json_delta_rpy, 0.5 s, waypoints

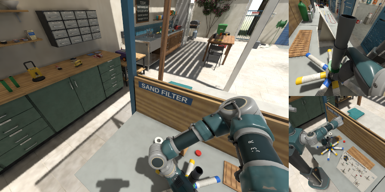R 273 -231 150, 13 -46 -88, -95 -31 2, 48, tips 15 14 124, 24 77 125, 7 77 125, -10 42 56, -22 42 51. Base. Camera 140 -16 770, 78 -11 -61, -14 -99 0

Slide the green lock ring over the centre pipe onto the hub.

{"arm": {"position": {"x": -0.9, "y": 1.2, "z": -25.5}, "rotation": {"roll": 0.3, "pitch": -0.1, "yaw": 0.0}, "grip": 0.35, "thumb": {"thumb_x": 0.9, "thumb_y": 15.2, "thumb_z": -2.0}, "index": {"index_x": -0.8, "index_y": -7.7, "index_z": -1.0}, "middle": {"middle_x": -0.2, "middle_y": -7.0, "middle_z": -1.6}, "ring": {"ring_x": 0.0, "ring_y": 1.0, "ring_z": -1.0}, "little": {"little_x": 0.4, "little_y": 0.0, "little_z": -0.1}}, "base": {"forward": -0.1, "left": -0.1, "turn_left": 0.0}}
